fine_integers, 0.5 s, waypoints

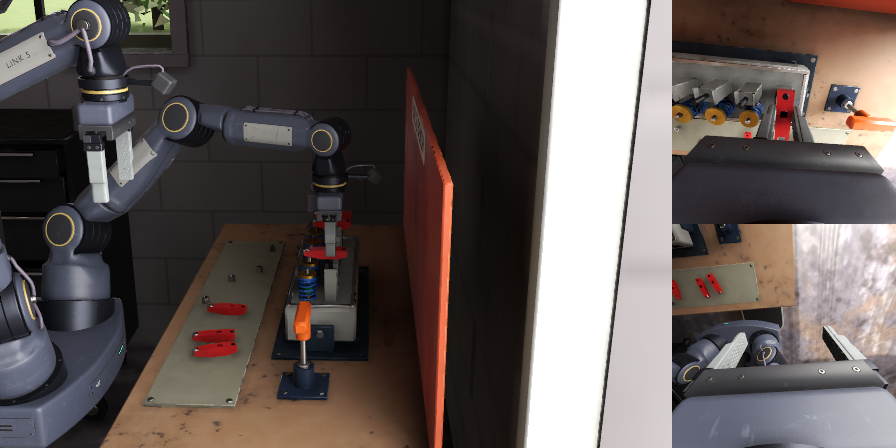R 309 -276 437, 0 0 -100, 0 -100 0, 110. L 604 107 199, 0 0 -100, 0 -100 0, 22. Base. Camera 672 -1368 738, -4 95 -32, 100 4 -1
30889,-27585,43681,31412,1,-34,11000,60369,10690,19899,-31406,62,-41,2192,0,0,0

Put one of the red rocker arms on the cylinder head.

30914,-27590,43669,31409,1,-17,11000,60303,10687,17267,-31410,34,-55,0,-6,4,-1
